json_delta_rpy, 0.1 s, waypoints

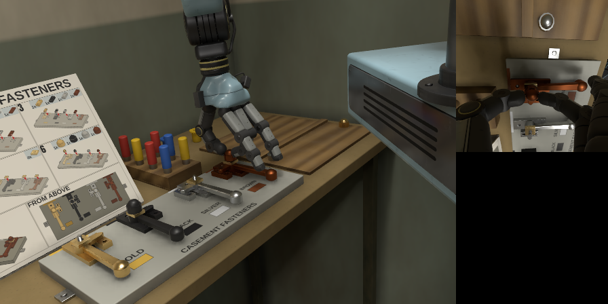R 513 387 61, -5 -5 -100, -72 -69 7, 20, tips 0 -23 158, 30 105 171, 0 20 160, -30 107 170. Base. Camera -372 403 401, 94 -1 -35, -6 -99 -11

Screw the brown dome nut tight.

{"arm": {"position": {"x": 0.3, "y": -1.4, "z": 0.0}, "rotation": {"roll": 0.0, "pitch": 0.1, "yaw": 44.9}, "grip": 0.15, "thumb": {"thumb_x": 0.0, "thumb_y": -2.1, "thumb_z": 0.0}, "index": {"index_x": 0.0, "index_y": 0.8, "index_z": -0.5}, "middle": {"middle_x": 0.0, "middle_y": 2.0, "middle_z": 0.0}, "ring": {"ring_x": 0.0, "ring_y": 0.8, "ring_z": -0.6}}, "base": {"forward": 0.2, "left": 0.0, "turn_left": 0.0}}
